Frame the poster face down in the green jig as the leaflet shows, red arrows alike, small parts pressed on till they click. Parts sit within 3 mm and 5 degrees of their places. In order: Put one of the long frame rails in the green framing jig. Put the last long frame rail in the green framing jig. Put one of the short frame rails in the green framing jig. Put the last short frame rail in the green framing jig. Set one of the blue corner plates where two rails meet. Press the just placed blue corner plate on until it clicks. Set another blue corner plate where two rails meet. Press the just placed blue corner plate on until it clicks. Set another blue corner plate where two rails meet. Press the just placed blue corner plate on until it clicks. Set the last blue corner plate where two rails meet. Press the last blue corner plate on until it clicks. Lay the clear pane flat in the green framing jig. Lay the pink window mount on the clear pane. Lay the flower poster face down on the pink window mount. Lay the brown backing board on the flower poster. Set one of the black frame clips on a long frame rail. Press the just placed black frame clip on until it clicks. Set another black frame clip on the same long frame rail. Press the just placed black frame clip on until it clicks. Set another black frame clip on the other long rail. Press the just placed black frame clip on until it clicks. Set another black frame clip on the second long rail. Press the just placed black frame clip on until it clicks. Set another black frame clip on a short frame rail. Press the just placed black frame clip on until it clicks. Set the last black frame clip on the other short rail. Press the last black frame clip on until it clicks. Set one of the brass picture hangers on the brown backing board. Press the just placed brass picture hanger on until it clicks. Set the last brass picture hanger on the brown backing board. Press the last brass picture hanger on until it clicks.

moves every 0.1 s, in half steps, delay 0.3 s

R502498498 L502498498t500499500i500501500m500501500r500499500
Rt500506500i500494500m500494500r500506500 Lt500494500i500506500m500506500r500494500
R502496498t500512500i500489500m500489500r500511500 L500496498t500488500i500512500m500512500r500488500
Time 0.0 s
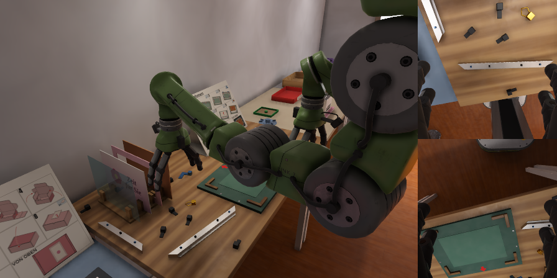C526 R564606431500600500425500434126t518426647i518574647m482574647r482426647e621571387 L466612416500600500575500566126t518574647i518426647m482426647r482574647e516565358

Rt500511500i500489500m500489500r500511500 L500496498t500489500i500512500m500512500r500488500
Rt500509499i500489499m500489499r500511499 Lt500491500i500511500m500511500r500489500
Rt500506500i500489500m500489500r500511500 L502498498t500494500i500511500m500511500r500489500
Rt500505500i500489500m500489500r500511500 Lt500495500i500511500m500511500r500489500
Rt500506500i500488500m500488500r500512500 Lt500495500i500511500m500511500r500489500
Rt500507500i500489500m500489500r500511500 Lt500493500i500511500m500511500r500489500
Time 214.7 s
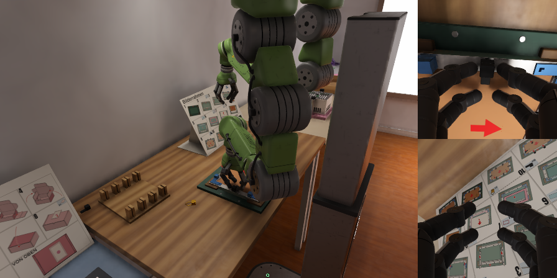C526 R511610578496599516405502467024t518480647i518520647m482520646r482480646e558580514 L514657465506599513415498553022t518518646i518481646m482485645r482515645e529595382

hold
Lr500501500
hold
L502494498
L505480497498500498500
L512472492
L523480484
L528492481
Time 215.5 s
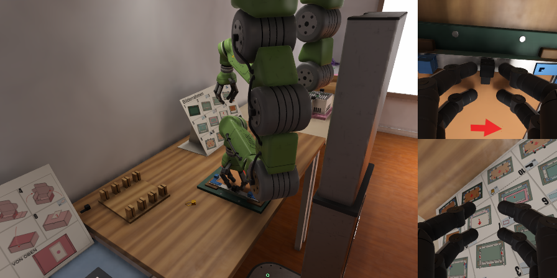C526 R511610578496599516405502467024t518480647i518520647m482520646r482480646e558580514 L515657465506599513415498553023t518520646i518481647m482480646r482520647e529595382

L518502489
L505508497500500498500
L498516500
L496522497
L499528496t500503502
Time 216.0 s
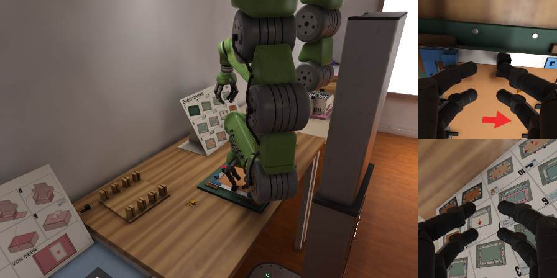C526 R511610578496599516405502467024t518480647i518520647m482520646r482480646e558580514 L519653462507599512415499553023t518520646i518481647m482480646r482520647e527593378

L499532494t500505503
Lt500508505
L504528489t500511506
Lt500513507
Lt500514507
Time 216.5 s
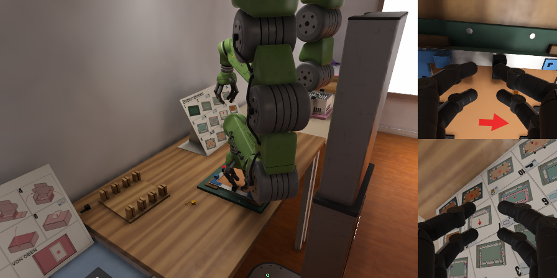C526 R511610578496599516405502467024t518480647i518520647m482520646r482480646e558580514 L518655463506599513415498552016t518513642i518481647m482480646r482520647e528594379

L504522491t500516508
L501506494498500498500t500517508
R501498496 L500490500500500498500t500518507
R508498487 L497484506t501517505
R519498473500502500500 L498470512502502498500t501511502i500497500m500497500r500503500
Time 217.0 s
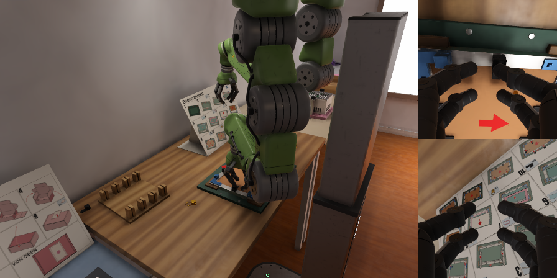C526 R511610578496599516405501467024t518480647i518520647m482520646r482480646e558580514 L518655463505599512415498552017t518514643i518481647m482480646r482520647e527594379

R532500455500504500500 L500440524500504500500t500496498i500496500
R540498448500506500500 L504416535500506500500t500492496i500497500r500503500
R534498457 L506400548500506500500t500492496
R521500471 L504396556500508500500t500496498
R510502488 L503396562500508498500
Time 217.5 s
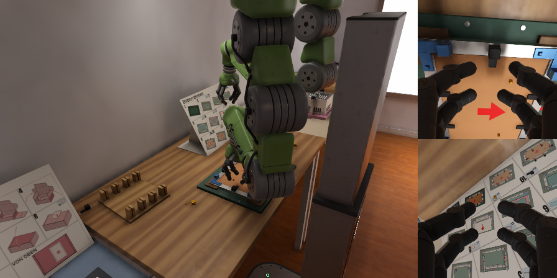C526 R514610572496599516405501469024t518480647i518520647m482520646r482480646e562581509 L517647466505599512416498554037t519532650i518479647m482479646r482521647e527594383

L503398563500508498500
L503404563500508500500
L504414556500506500500
L503434539500506500500
L504458523
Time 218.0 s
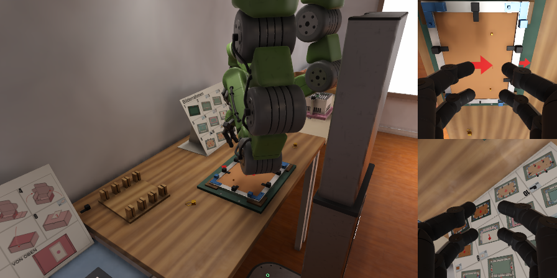C526 R520610566496599516404501471024t518480647i518520647m482520646r482480646e566582503 L518619481506599512420498560030t519523647i518477647m482477646r482523647e523588404

L503482509
L500494500
hold
hold
R500500498
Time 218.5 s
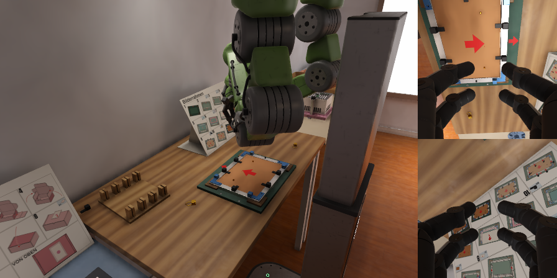C526 R520610566497599516404501471024t518480647i518520647m482520646r482480646e566582503 L519604491507599511422498563030t519523647i518477647m482477646r482523647e522577416

R500506498e500508500 L502508498e500508500
R501518496e500520500 L503520496e500520500
R500530498e500534500 L501532496e500534500
R500542498e500542500 L500542498e500542500
R500550498e500548500 L500552498e500550500
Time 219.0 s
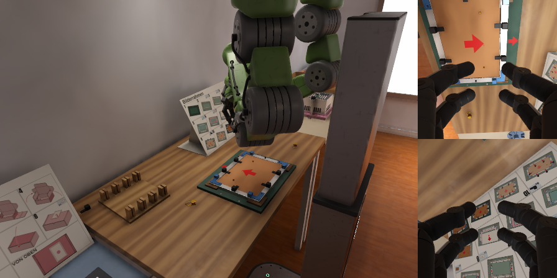C526 R520611566497599516404501471024t518480647i518520647m482520646r482480646e566583503 L519605491507599512422498563030t519523647i518477647m482477646r482523647e522578416

R502552498e500550498 L500552498e500552500
R502548498e500548500 L500548498e500548500
R501542496e500546500 L503544496e500544500
R501542496e500544500 L503544496e500546500
R500542498e500544500 L500542498e500544500
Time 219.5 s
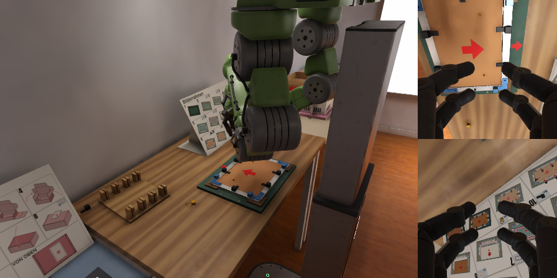C526 R520623566497599516404502471024t518480647i518520647m482520646r482480646e566594503 L519617491507599512422498563030t519523647i518477647m482477646r482523647e522590416

R500540498e500542502 L500540498e500542500
R500538498e500540502 L500538498e500540500
R500540498e500542500 L500540498e500542500
R502540498e500542500 L500542498e500542500
R502538498e500542500 L502540498e500540500
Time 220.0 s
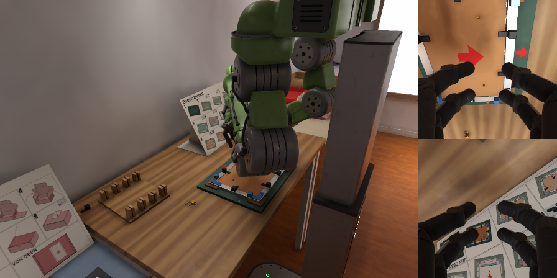C526 R520635566497599516404502471024t518480647i518520647m482520646r482480646e566607503 L519629491507599512422498563030t519523647i518477647m482477646r482523647e522602416

R500540498e500542500 L502540498e500542500
R500536498e498538502 L500538498e500540500
R500526498e498532502 L500528498e500530502
R500512498e498520502 L500514498e500516502
Re500506500
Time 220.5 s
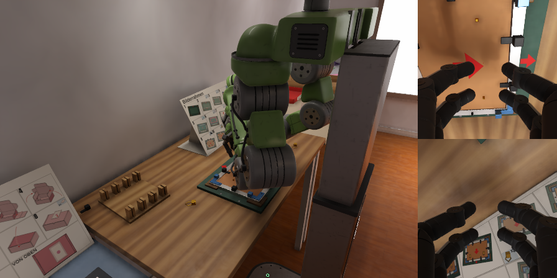C526 R520646566497599516404501471024t518480647i518520647m482520646r482480646e566618503 L519641491507599512422498563030t519523647i518477647m482477646r482523647e522614416

Re500500500 Le500502500
hold
hold
R500500498
L491498494500494500500
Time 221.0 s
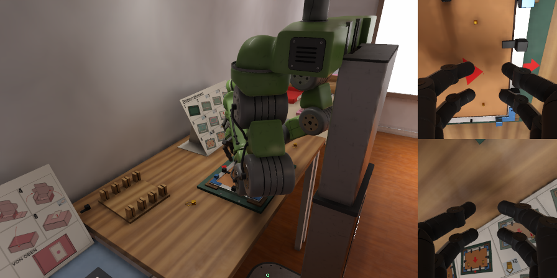C526 R520650566497599516404501471024t518480647i518520647m482520646r482480646e566623503 L519644491507599512422498563030t519523647i518477647m482477646r482523647e522618416

L476496488500484500500
L449494479500468500500
L420490472500450500500
L398490466500438500500
L389492462500432500500
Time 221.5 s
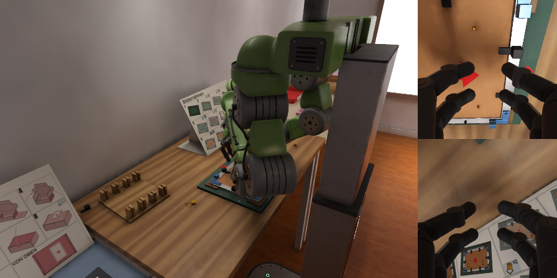C526 R520650566497599516404501471024t518480647i518520647m482520646r482480646e566623503 L515644490506599512417498556030t519523647i518477647m482477646r482523647e522618415

L383492461498428502500
L383492461498426502500
L383494461500426502500
L383496459500426502500
L383498459498428500500
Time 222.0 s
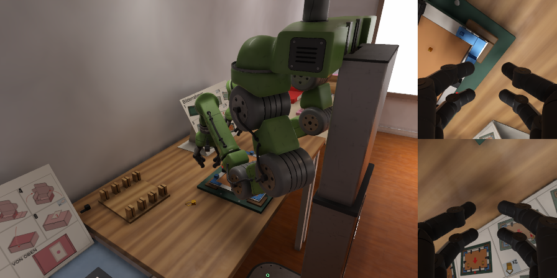C526 R520650566497599516404501471024t518480647i518520647m482520646r482480646e566623503 L486642480499599513400499498030t519523647i518477647m482477646r482523647e520616412

L381500461498428500500
L383502461500426502500
L383502461500426502500
L383504463500428502500
L381506463500428502500
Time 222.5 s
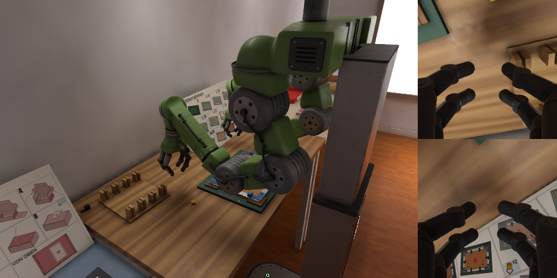C526 R520650566497599516404501471024t518480647i518520647m482520646r482480646e566623503 L453641469492599509424500435030t519523647i518477647m482477646r482523647e511615418

L383508461500426502500
L383508461500426502500
L383510463500428502500
L383512463499428504500
L383514463499428504500
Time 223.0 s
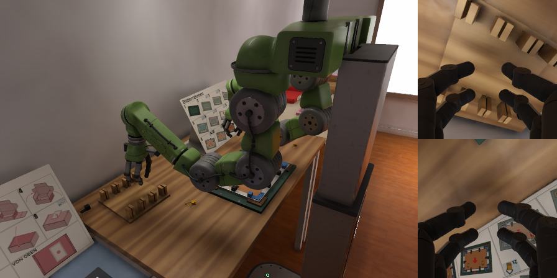C526 R519650566497599516404501471024t518480647i518520647m482520646r482480646e566623503 L421644459489599502483500401030t519523647i518477647m482477646r482523647e491617424

L383514463502428502500
L389516464502430502500
L398518468501436504500
L419516476501450504500
L450512485501468504500
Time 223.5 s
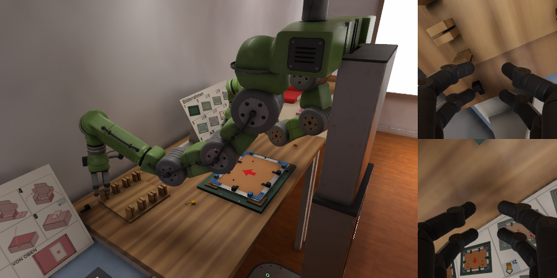C526 R519650566497599516404502471024t518480647i518520647m482520646r482480646e566623503 L389648448491599494549499413030t519523647i518477647m482477646r482523647e465613427

L477508494499484504500
L494502499
hold
L502496502502500502500
L502498500
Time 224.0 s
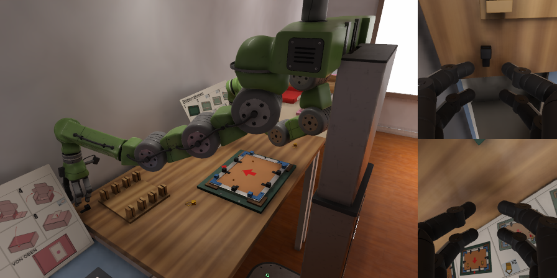C526 R519650566497599516404502471024t518480647i518520647m482520646r482480646e566623503 L373653443493599491575499434030t519523647i518477647m482477646r482523647e452598427

hold
L502508500
L504524501500498500500
L504536501500496500500
L502538500
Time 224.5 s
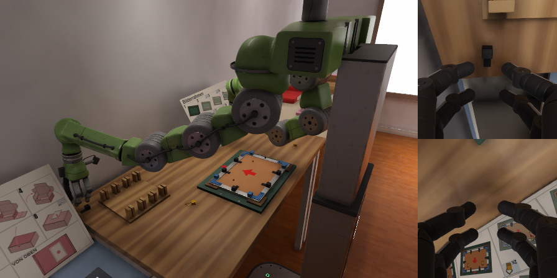C526 R519650566497599516404502471024t518480647i518520647m482520646r482480646e566623503 L373653443492599491575500434030t519523647i518477647m482477646r482523647e452599427

L502532500t500495500i500505500m500504500r500495500
L504524501t500490500
L504516501t500495500i500505500m500504500r500495500
L502506498t500495500i500505500m500504500r500495500
L502500498i500505500m500504500r500495500
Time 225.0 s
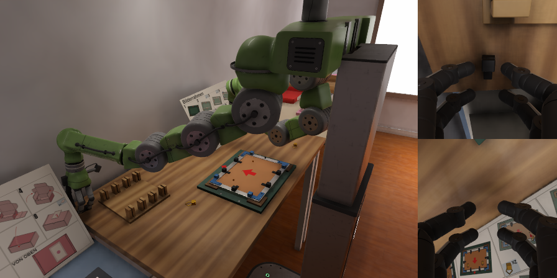C526 R519650566497599516404502471024t518480647i518520647m482520646r482480646e566623503 L373662443493599491576500436026t519521647i518479647m482479646r482521647e452599427

Lt500497500m500504500
Lt500496499i500506498m500506499r500494498
L504498499t500488494i500518492m500516493r500483492
Lt500481491i500527486m500524488r500475487
Lt500485493i500522490m500516492r500483492
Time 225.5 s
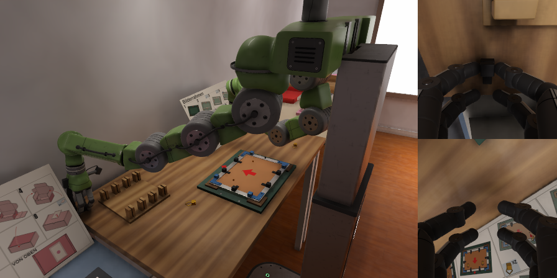C526 R519650566497599516404502471024t518480647i518520647m482520646r482480646e566623503 L373664443492599491576500436014t519515647i518485647m482485646r482514647e452599427

Lt500486494i500521491m500511495r500490495
Lt500487495i500519492m500509496r500492497
Lt500488495i500517493m500508497r500493497
L506496499t500489496i500516494m500507498r500494498
Lt500491496i500514494m500505498r500496498
Lt500492497i500512495m500503499r500498499
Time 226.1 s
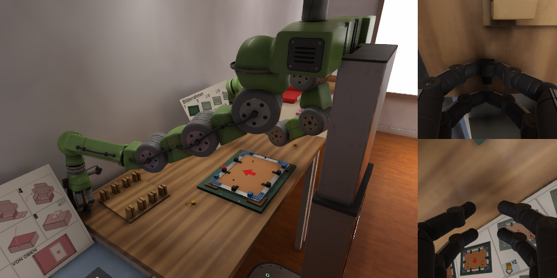C526 R519650566497599516404502471024t518480647i518520647m482520646r482480646e566623503 L373664443492599491576500435010t519513646i518486646m482493643r482505642e452600427

Lt500494498i500510497m500500499r500499500
Lt500495498i500508497m500499500r500501500
L502494500t500496498i500506498m500497501r500502501
L502484500i500505498m500497501r500503501
L504468499i500506498m500498501
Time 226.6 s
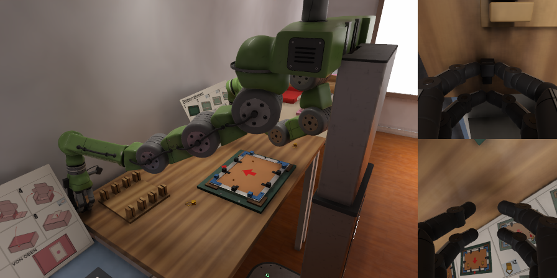C526 R519650566497599516404502471024t518480647i518520647m482520646r482480646e566623503 L373664443492599491576500436012t519513647i518486646m482492644r482506643e452600427

L510448500t500493498i500509497m500502500r500498500
L518436501t500491496i500514494m500507497r500493497
L542438503t500490496i500515494m500509496r500492496
L570450508500502500500t500492497i500513495m500505498r500496498
L591472512t500493497i500511496m500502499r500499499
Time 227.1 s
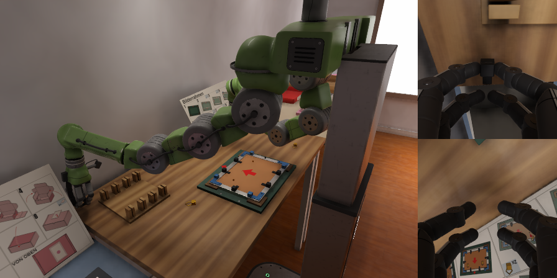C526 R519650566497599516404502471024t518480647i518520647m482520646r482480646e566623503 L374656443492599491576501435012t519513646i518485647m482491644r482507644e453601427

L601488512498502498500t500494498i500510496m500501500r500499500
L583500511i500509497r500500501
L555504508500502498500m500501500
L528504503t500494498m500499500
Lt500495498i500507497r500501500e504488501
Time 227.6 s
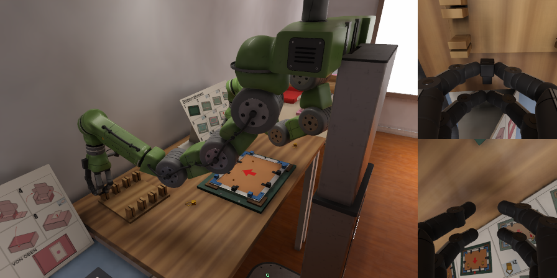C526 R520650566497599516404502471024t518480647i518520647m482520646r482480646e566623503 L394647446491599492575501434012t519513646i518486646m482492644r482506643e465613427

Lt500496499i500505498m500497501r500503500
Lt500497499i500504499m500497501r500504501
Lm500497501
Lt500496498i500506498m500499500r500500501 B496496500
Lt500495498i500508497m500501499r500498499 B490490500
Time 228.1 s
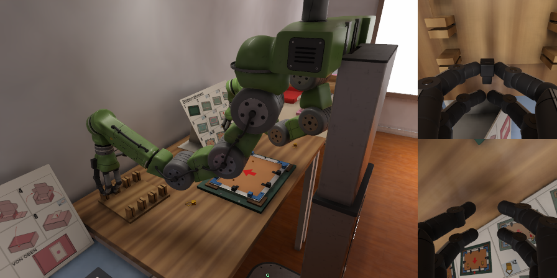C526 R519650566497599516404502471024t518480647i518520647m482520646r482480646e566623503 L399647447492599492575501434012t519514647i518485646m482491644r482508644e471616426

Lt500494498i500509497m500503499r500496499 B482482500
Li500510496m500504499r500496498 B475475500
Lt500492497i500512496m500505499r500495498 B469469501
Lt500493497i500510496m500503499r500498499 B464464501
Lt500495498i500508497m500499500r500501500 B460460500
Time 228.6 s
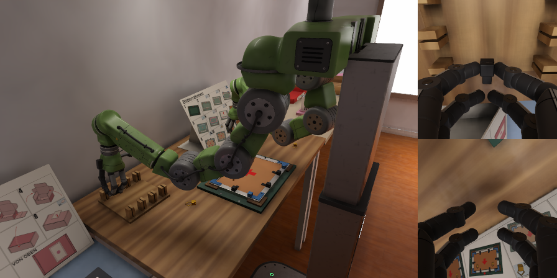C526 R526650567497599516404502471024t518480647i518520647m482520646r482480646e572623504 L406648448492599492575500434012t519513646i518485647m482490644r482508644e476616427

Lt500496499i500506498m500498501r500502501 B456456500
Lt500497499i500505499m500497501r500503501 B454454501
Lm500497501r500503501 B453453501
Li500504499m500497501r500503501 B453453500
Lt500497499i500504499m500497501 B454454500
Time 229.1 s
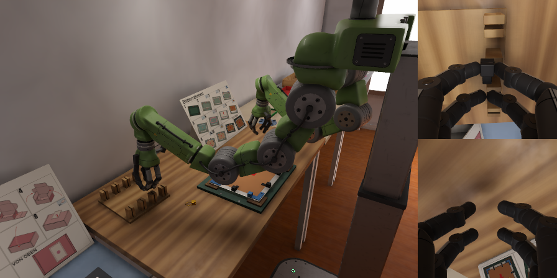C526 R557650572497599516404502470024t518480647i518520647m482520646r482480646e600623509 L436648453492599492575501434012t519514647i518486646m482491644r482507644e505616432

Lr500502501 B456457500
Lm500499500r500501500 B460460500
Li500505498 B464464501
Lm500501500r500499500 B470470501
Lt500496499i500506498m500502500r500498500 B476476500
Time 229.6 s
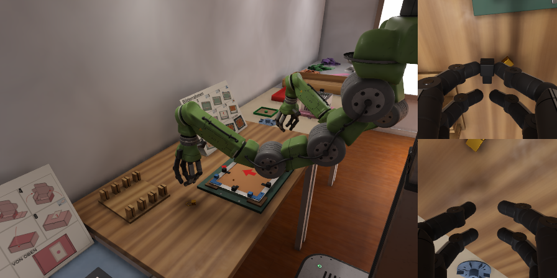C526 R592650578496599516405501470024t518480647i518520647m482520646r482480646e635623515 L472647459491599492575501434013t519514647i518485647m482488645r482511645e540616438

Lt500495498i500508497m500503499r500497499 B482482500
Li500507497 B490490500
Lt500496498i500505498m500499500r500501500
L496502497500500498500t500497499i500504499
L496502497
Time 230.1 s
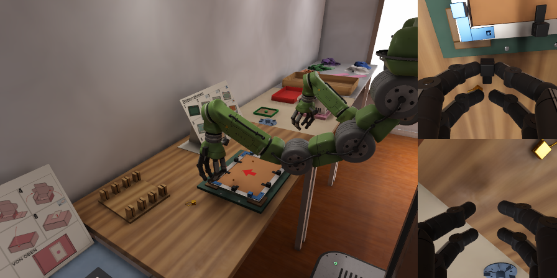C526 R611650582496599516405501470024t518480647i518520647m482520646r482480646e657623519 L492647462491599491575501434012t519514647i518485647m482489645r482509645e562616442

Lt500495499i500507498m500502500r500499500
Lt500494498i500509497m500503499r500497499
Lt500495498i500508497m500502499r500498499
Lt500496498i500506498m500499500r500500501
Lt500497499i500505499r500502501
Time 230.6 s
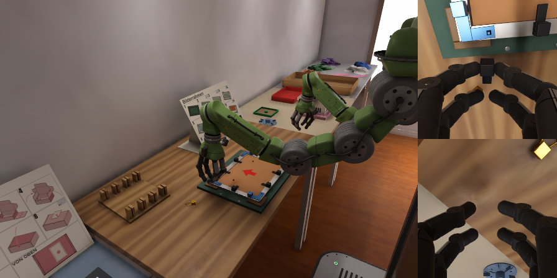C526 R610650581497599516405502470024t518480647i518520647m482520646r482480646e658623519 L490648462493599492575500434012t519513647i518485647m482489645r482510645e562615442

Li500504499m500497501r500503501
Lt500497499
L506496501t500498499i500504499m500498501r500502501
L518492511i500503499m500498501
L536488529500498500500
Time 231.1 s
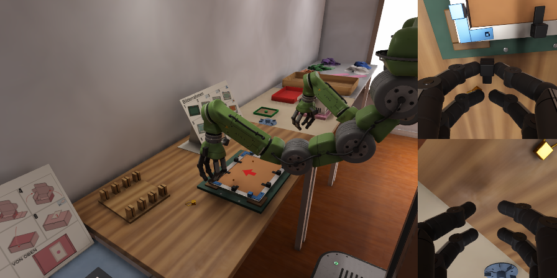C526 R611650582497599516405502470024t518480647i518520647m482520646r482480646e658623519 L491647462492599492575500434013t519514647i518485647m482489645r482510645e562615442

L556482549500496500500r500501500
L574480564500496500500
L583482571500496500500
L586486576500496500500i500504498r500499500
L588490578500496500500t500496499i500506498m500502499r500498499
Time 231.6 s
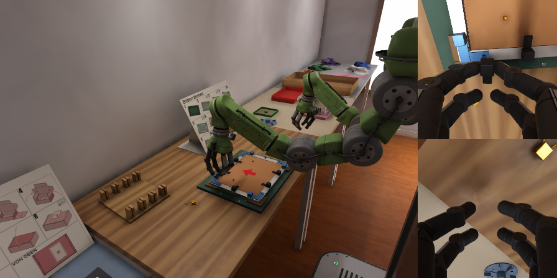C526 R611650582497599516405502470024t518480647i518520647m482520646r482480646e658623519 L500645470492599492576500435013t519514647i518485647m482487646r482512646e567614444

L588496576500496498500r500497499
Re498502502 L588504576500494498500m500503499e541480521
L588510576m500501500r500499500
L586516576500496498500i500505498m500499500r500501500
L582520573500496498500t500497499i500504499m500498501
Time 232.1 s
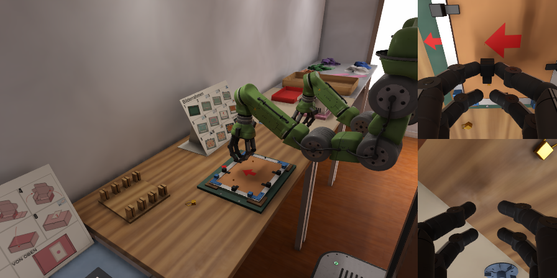C526 R611650582497599516405502470024t518480647i518520647m482520646r482480646e658623519 L524642491492599491579500439013t519514647i518485647m482488645r482510645e582609449

L576524566500496500500r500502501
L564526554502496500500t500498499i500503499
L542522536m500499500
L524516516r500501500
L509506504m500499500
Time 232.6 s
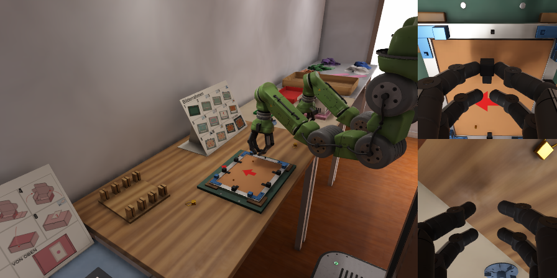C526 R611650582497599516405502470024t518480647i518520647m482520646r482480646e658623519 L546648511493599489581500442013t519514647i518485647m482487646r482511646e591610457

L502500498
Lt500497499i500504499m500501500r500499500
Lt500496498i500506498m500503499r500497499e504448491
Lt500495498i500507498
Lt500496499i500506498
L498500498
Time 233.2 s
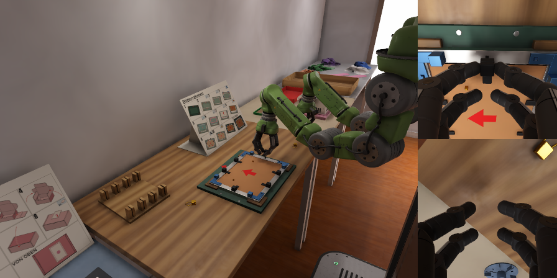C526 R611650582497599516405502470024t518480647i518520647m482520646r482480646e658623519 L550651515493599490582500442013t519514647i518485647m482487646r482512646e593613459

hold
Li500505498m500499500r500501500
Lt500497499i500504499m500498501
Lr500502501
Lt500498499i500503499m500498501r500502501
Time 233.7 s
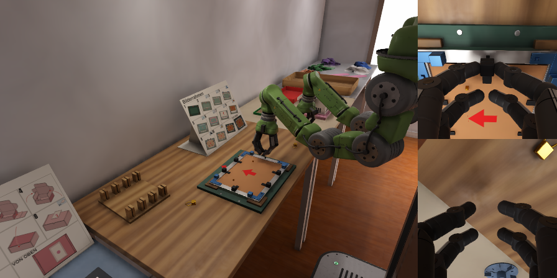C526 R611650582497599516405502470024t518480647i518520647m482520646r482480646e658623519 L550651515493599490582500442012t519514647i518485647m482489645r482510645e592613459

L501506496
L501514494498500500500
L501518494m500499500r500501500
L501516496i500503499
L500512498t500499500i500501500
